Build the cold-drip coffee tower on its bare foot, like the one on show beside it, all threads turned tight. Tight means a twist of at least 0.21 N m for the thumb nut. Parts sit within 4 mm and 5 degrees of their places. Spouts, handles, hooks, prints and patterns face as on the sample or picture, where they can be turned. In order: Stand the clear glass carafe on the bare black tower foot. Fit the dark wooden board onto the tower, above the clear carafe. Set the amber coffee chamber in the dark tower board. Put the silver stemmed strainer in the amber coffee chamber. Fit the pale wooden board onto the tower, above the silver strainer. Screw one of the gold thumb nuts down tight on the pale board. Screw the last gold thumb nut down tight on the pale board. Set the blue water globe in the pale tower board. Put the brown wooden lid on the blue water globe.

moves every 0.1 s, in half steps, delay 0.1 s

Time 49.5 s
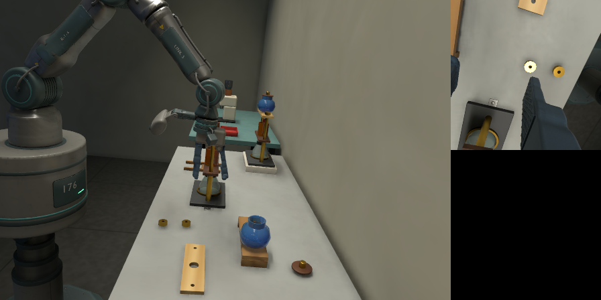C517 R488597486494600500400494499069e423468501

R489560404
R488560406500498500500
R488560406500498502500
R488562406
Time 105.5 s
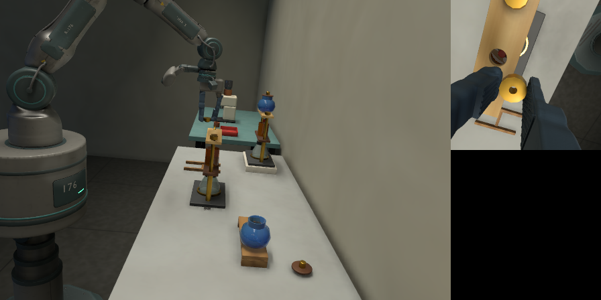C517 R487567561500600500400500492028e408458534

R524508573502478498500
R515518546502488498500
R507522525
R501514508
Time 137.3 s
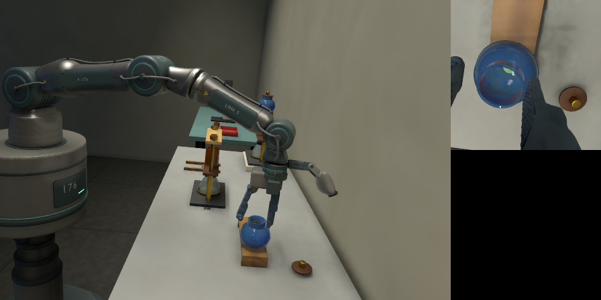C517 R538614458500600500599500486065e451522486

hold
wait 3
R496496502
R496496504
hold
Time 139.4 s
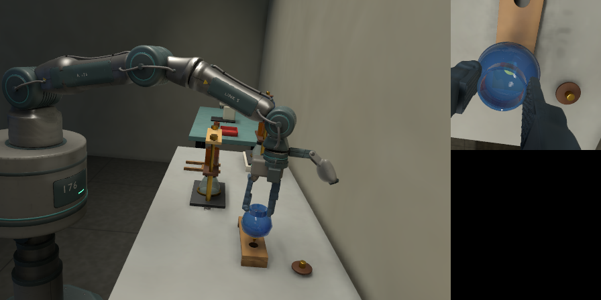C517 R538603459500600500599500486049e449515487

R496420590500480500500
R495430596500478500500
R493436600500478500500
R489436599500480500500
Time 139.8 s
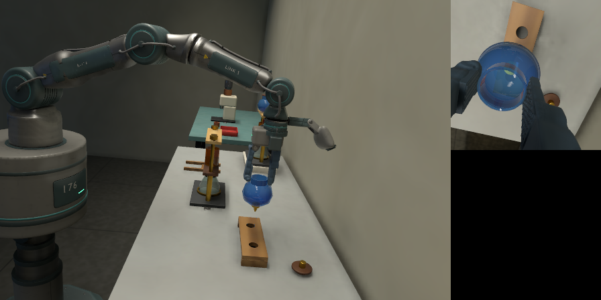C517 R538587475501600500600499499049e446501496

R485438601502480500500
R481438598502478502500
R477438598502478502500
R473438596500478500500
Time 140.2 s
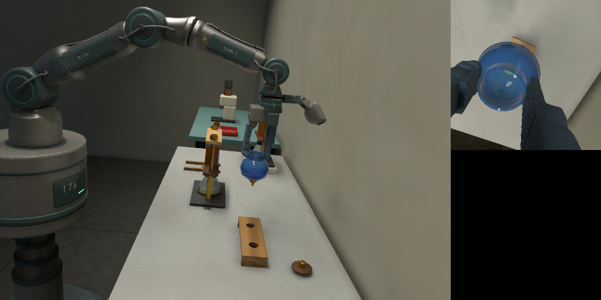C517 R536575495500600500599500514049e442491506

R465440595500480500500
R461440594502480500500
R457442594502480500500
R451442591502478500500
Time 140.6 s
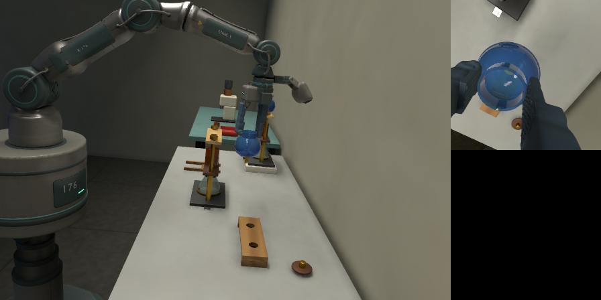C517 R530564515501600500596500528049e436481515

R446444588500478502500
R442444586500478502500
R440448586500480502500
R436448585502480500500
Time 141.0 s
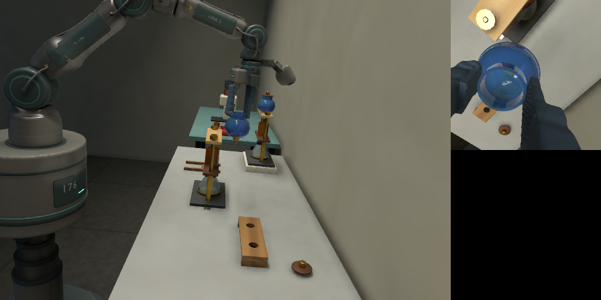C517 R520553533500600499590500543049e427471523

R434456587502480500500
R436468585502480500500
R443496574500482502500
R457520558500488502500
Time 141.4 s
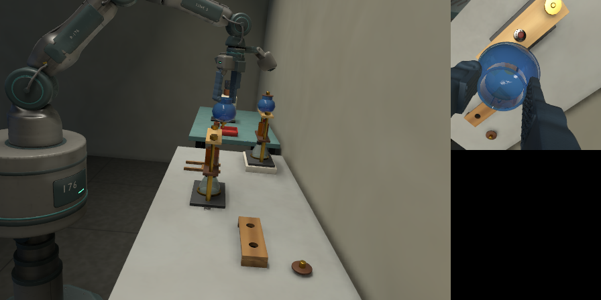C517 R508545551501600500584499555049e416463530

R474534533
R487532513502498500500
R494518499
hold
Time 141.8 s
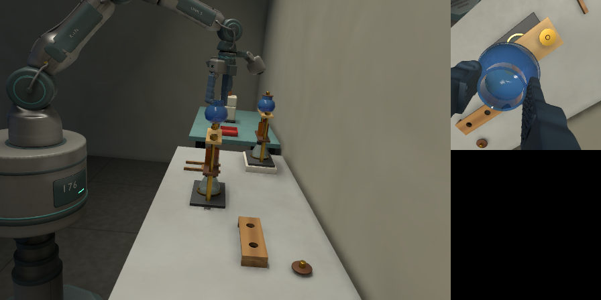C517 R502551560500600500580500560049e414462533

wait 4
R498496498
hold
hold
hold
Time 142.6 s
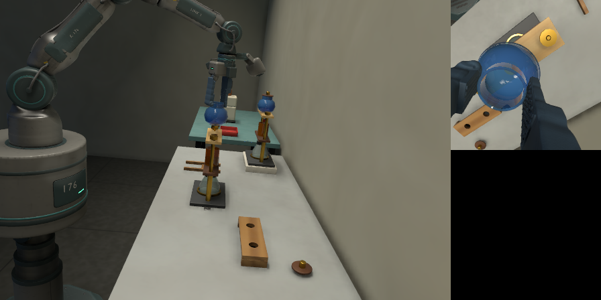C517 R502552560500600500580500560049e414462533

R496498498
R496502498
R498506498
R498508498
R498508498
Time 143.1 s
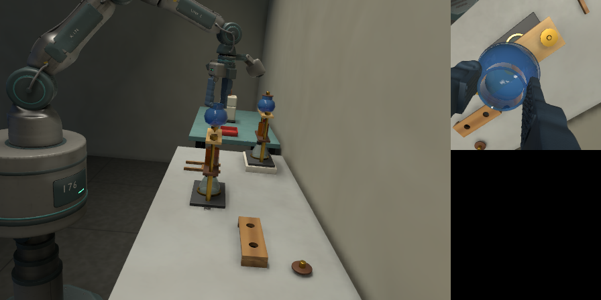C517 R503553560500600500580500560049e415462533

R496506498
R496506498
R496508500
R498508500
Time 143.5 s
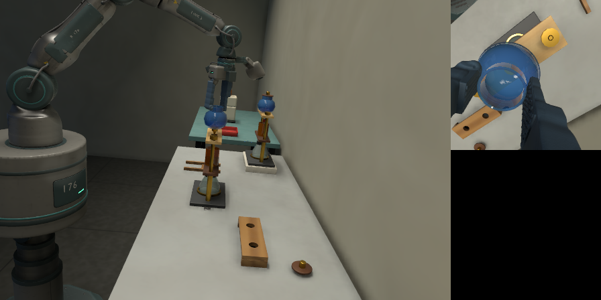C517 R502555559500600500580500560049e415463533

R498508500
R496508498
R496508498
R496508498
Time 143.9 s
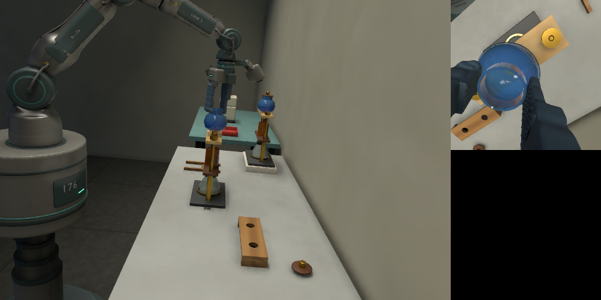C517 R502558559500600500580500560049e416463533

R498508500
R498508500
R496508498
R496508498
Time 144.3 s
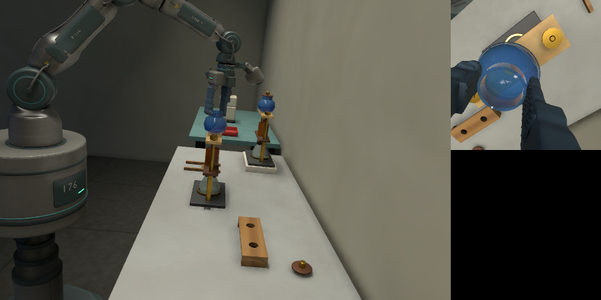C517 R503560560500600500580500560049e416464534

R496508498
R498504500
hold
hold
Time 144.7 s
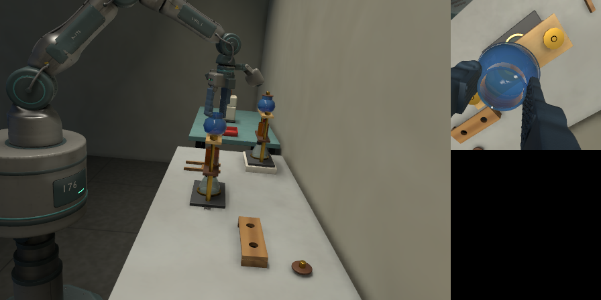C517 R503561559500600500580500560049e417464534

R498496498500500500500
hold
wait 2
R496498500500500500512
hold
